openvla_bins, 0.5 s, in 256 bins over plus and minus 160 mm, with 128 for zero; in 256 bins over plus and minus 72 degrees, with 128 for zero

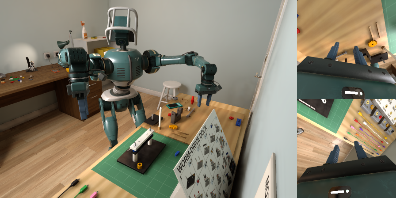R -237 55 671, 7 98 20, 23 18 -96, 47. L 322 30 1057, -3 90 43, -97 8 -23, 46. Base. Camera 637, 3 -91 -42

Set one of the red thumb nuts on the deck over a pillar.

185 105 198 138 130 115 109 128 128 128 128 128 128 106 128 128 128
